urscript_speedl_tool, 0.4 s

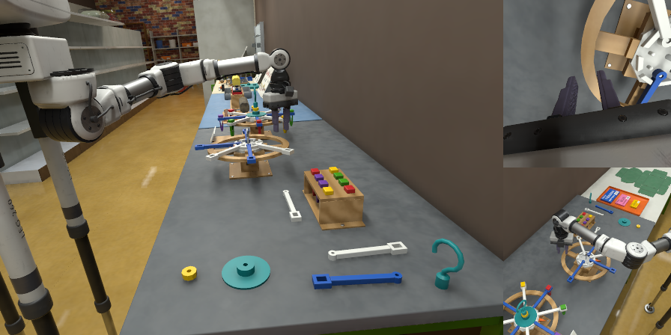R 85 271 1064, 0 100 1, -88 0 -47, 30. Base. Camera 402, -2 36 93, 100 6 0

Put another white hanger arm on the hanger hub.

speedl(in_tool([0.170, 0.105, -0.005, -0.01, -0.01, -1.79]), a=5)
rq_move(186)
set_base([0.000, -0.001, 0.000])
